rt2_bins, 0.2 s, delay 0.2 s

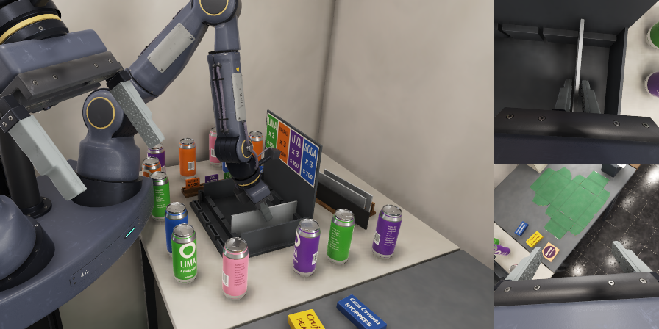R 408 -236 1293, 61 -2 -79, -3 -100 0, 110. L 401 326 883, 30 30 -91, 72 -70 0, 14. Base. Camera 647 -525 1467, -30 84 -45, 94 35 4

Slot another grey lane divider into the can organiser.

0 128 128 128 128 128 128 0 128 128 134 128 128 128 222 128 128 128
